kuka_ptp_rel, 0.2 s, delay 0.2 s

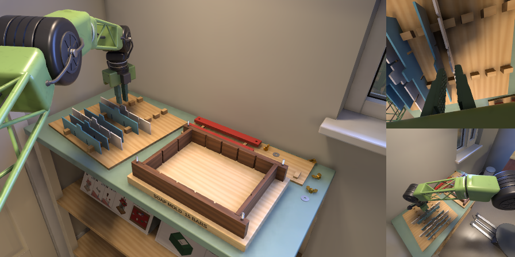R joints -14 66 43 0 71 -53, 1126 264 88, 0 0 -100, 92 -39 0, 17. Torso joints 681. Base. Camera 256 -281 632, 80 24 -55, 31 -95 3

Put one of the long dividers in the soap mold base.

PTP_REL {A1 -0.02, A2 0.82, A3 0.71, A4 0.00, A5 -1.58, A6 0.02}
